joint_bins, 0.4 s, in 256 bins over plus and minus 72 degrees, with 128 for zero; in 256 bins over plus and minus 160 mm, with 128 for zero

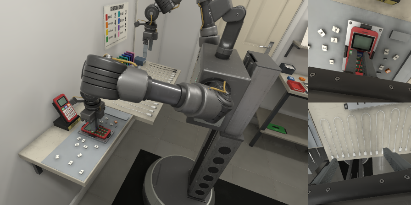R joints 162 12 -147 120 -30 47 -173, 421 -179 277, 0 0 -100, 0 -100 0, 110. L joints 112 31 -126 103 -63 14 -27, 530 265 38, 0 0 -100, -11 -99 0, 14. Torso joints 674. Base. Camera 208 790 645, 10 -80 -59, -97 -22 14

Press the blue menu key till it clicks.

128 128 128 128 128 128 128 255 128 128 128 128 128 128 128 68 128 128 128 128
